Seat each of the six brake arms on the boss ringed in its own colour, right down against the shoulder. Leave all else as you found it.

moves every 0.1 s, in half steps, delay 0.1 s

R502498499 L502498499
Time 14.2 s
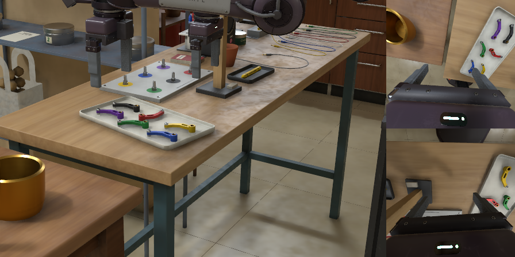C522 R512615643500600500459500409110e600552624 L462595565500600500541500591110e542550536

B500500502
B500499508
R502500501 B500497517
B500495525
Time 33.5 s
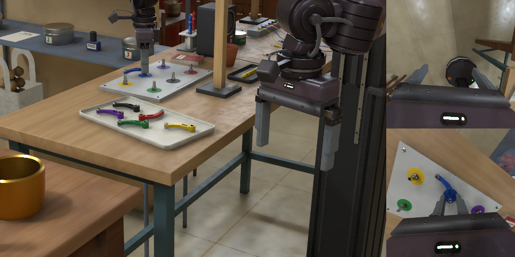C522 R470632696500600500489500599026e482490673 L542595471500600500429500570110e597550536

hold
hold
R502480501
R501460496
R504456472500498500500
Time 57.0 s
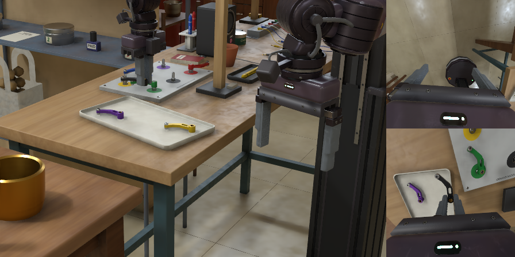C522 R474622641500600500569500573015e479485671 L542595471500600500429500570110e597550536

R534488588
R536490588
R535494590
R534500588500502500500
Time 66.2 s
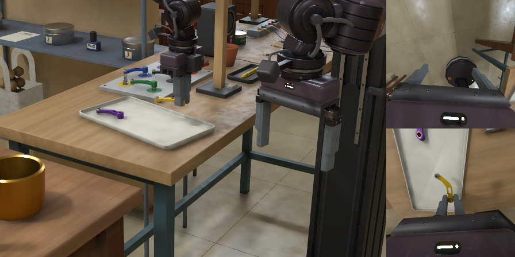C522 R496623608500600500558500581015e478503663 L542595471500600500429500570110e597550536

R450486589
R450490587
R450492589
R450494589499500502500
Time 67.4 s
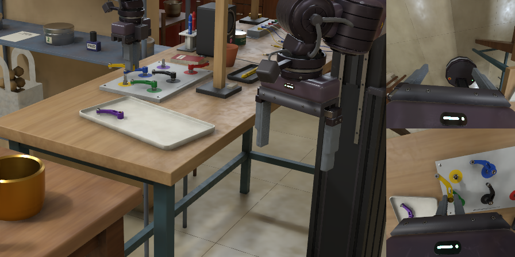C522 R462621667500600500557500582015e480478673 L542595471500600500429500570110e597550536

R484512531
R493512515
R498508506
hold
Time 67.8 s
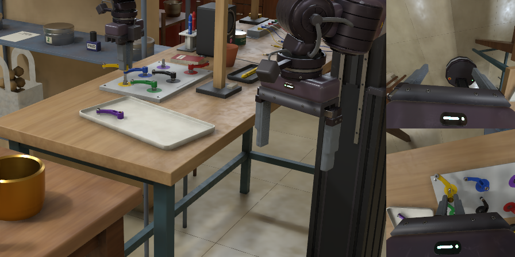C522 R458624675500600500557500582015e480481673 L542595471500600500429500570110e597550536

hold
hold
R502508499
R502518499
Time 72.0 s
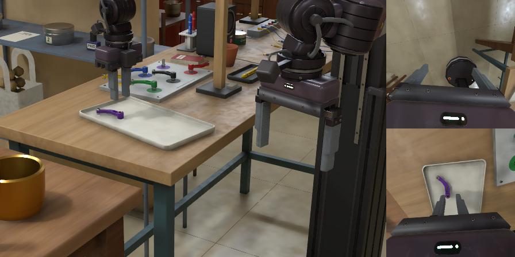C522 R460626617500600500569500573026e476497664 L542596471500600500429500570110e597550536

R503520490500502500500
R502510499
R504502499
hold
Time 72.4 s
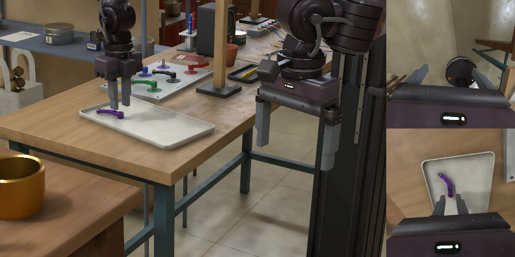C522 R460630615500600500570500572026e476502660 L542595471500600500429500570110e597550536

hold
R502510501
R502520501
R504522501
R502520501
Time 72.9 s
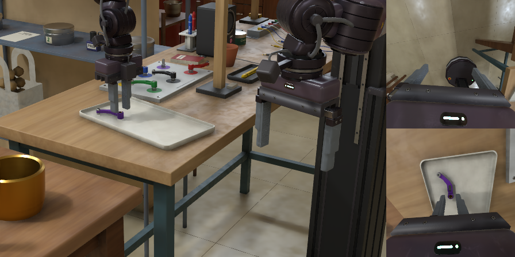C522 R460632615500600500570500572026e476504660 L542595471500600500429500570110e597550536

R502514501
R502508501
hold
hold
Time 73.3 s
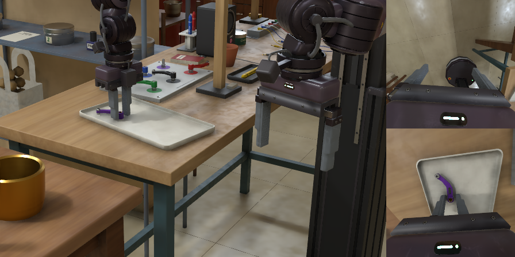C522 R460636615500600500570500572026e476506658 L542595471500600500429500570110e597550536

R502498499501502502474
hold
R502498501500500500500
hold
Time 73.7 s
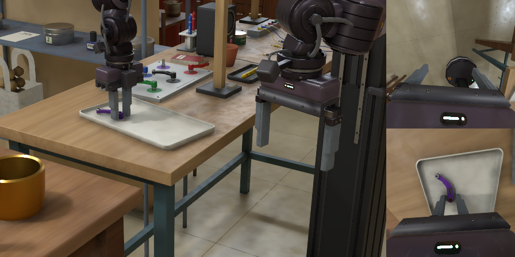C522 R460636615499600500570500571026e477507658 L542595471500600500429500570110e597550536

R502498501
hold
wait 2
R502480499
R503462503
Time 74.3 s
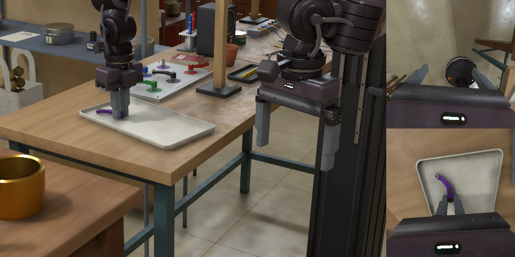C522 R460636615500600500570500571015e477507658 L542595471500600500429500570110e597550536

R506452523
R513452546
R518460572
R522470592
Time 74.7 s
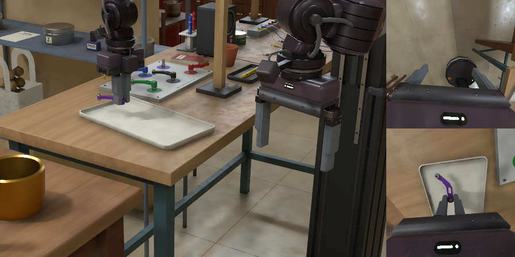C522 R461627620500600500570500571015e477498664 L542595471500600500429500570110e597550536

R524476599
R523482601
R523486601
R523488601
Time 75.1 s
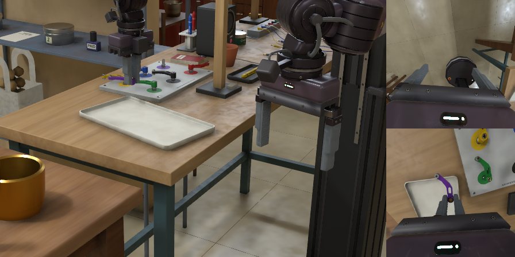C522 R466622641500600500570500571015e479484671 L542595471500600500429500570110e597550536

R523490601
R523492603
R523494603
R523496603
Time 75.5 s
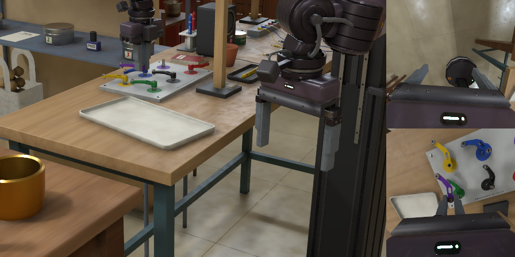C522 R471620664500600500570500571015e481475673 L542595471500600500429500570110e597550536

R525498604
R525500602
R523502601
R523502601
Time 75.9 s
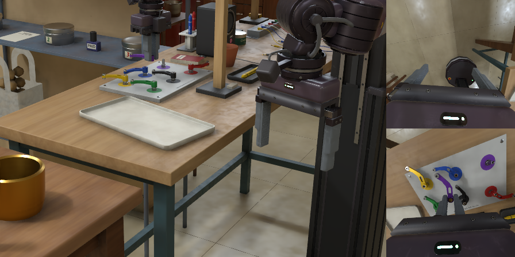C522 R476620687500600500570500571015e481475674 L542595471500600500429500570110e597550536

R523504597
R521506590
R519510575
R516512557
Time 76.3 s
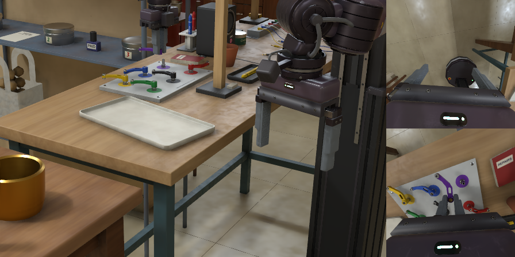C522 R480621708500600500570500571015e483483675 L542595471500600500429500570110e597550536

R510512535
R505512516
R503506505
hold
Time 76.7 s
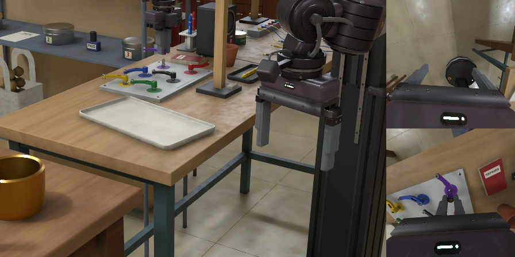C522 R482624717500600500570500571015e485491675 L542595471500600500429500570110e597550536

R502498501
hold
R504500501
R504510501
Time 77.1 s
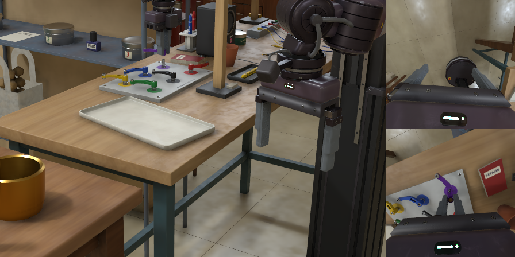C522 R482624717500600500570500571015e485491675 L542595471500600500429500570110e597550536

R502518501
R502516501
R502508501
hold
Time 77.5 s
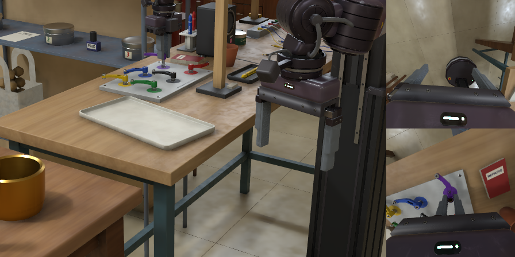C522 R482628717500600500570500571015e486495675 L542595471500600500429500570110e597550536

hold
R504500499
hold
hold
R504506499
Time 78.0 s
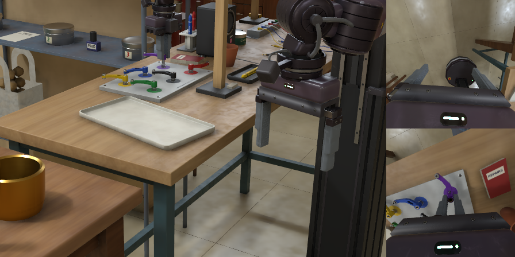C522 R482628717500600500570500571015e486495675 L542595471500600500429500570110e597550536

R504510499
R504512499
R504512499
R504510499
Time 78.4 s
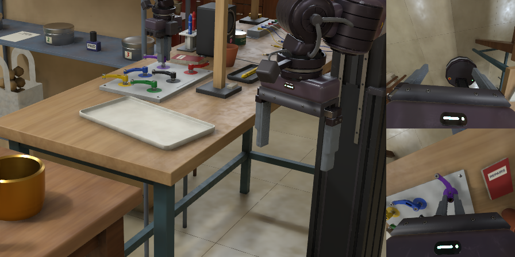C522 R482630717500600500570500571015e487497675 L542595471500600500429500570110e597550536

R504508499
hold
hold
hold
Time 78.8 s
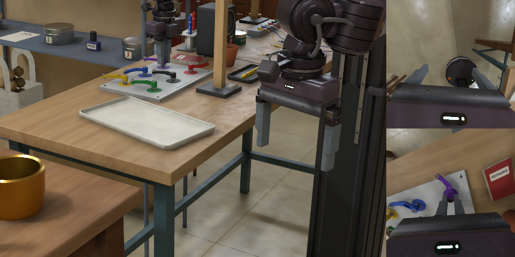C522 R482632717500600500570500571015e488498675 L542595471500600500429500570110e597550536

R504500499500500500511
hold
hold
R504498499
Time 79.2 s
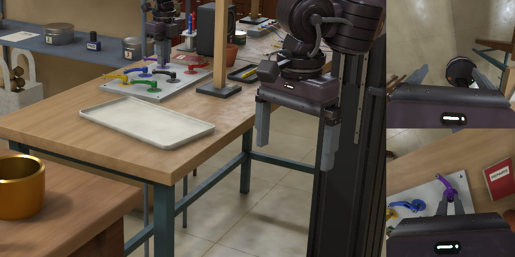C522 R482632717500600500570500571017e488498675 L542595471500600500429500570110e597550536

hold
hold
hold
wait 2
R502482501
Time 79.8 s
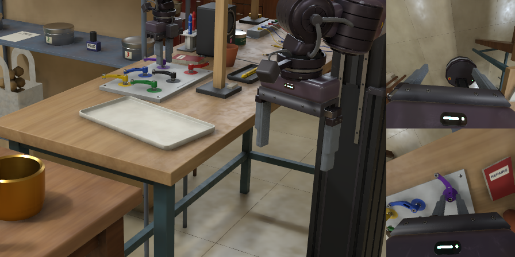C522 R483632717500600500570500571026e488498675 L542595471500600500429500570110e597550536

R502462499
R502444499
R506432494
R512420487
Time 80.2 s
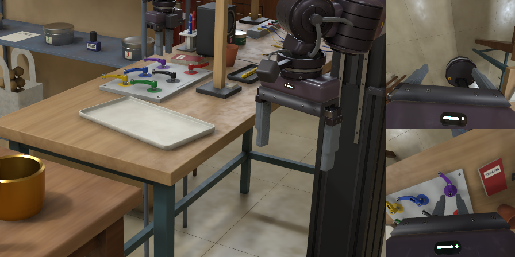C522 R483622717500600501570500571026e485491675 L542595471500600500429500570110e597550536

R518418481
R523430478
R523448478
R515472486e502466499
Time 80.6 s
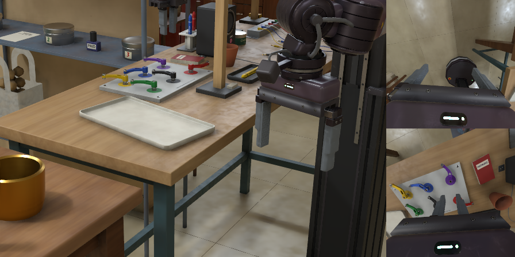C522 R487605712499600501570500571026e481471673 L542595471500600500429500570110e597550536

R506490495e505488504
hold
hold
hold
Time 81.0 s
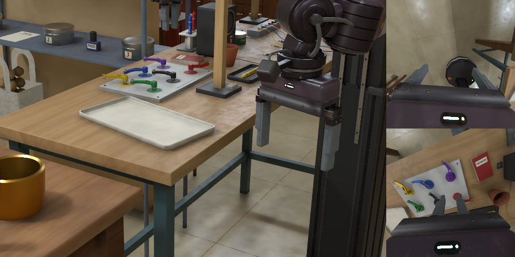C522 R487604711500600500570500571026e482469673 L542595471500600500429500570110e597550536

hold
hold
hold
hold
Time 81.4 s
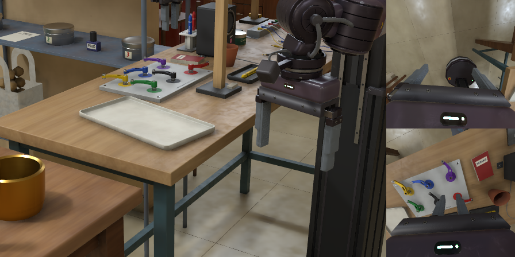C522 R487604711500600500570500571026e482469673 L542595471500600500429500570110e597550536

hold
hold
hold
hold
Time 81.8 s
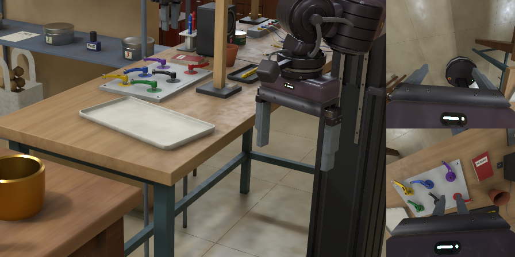C522 R487604711500600500570500571026e482469673 L542595471500600500429500570110e597550536

done
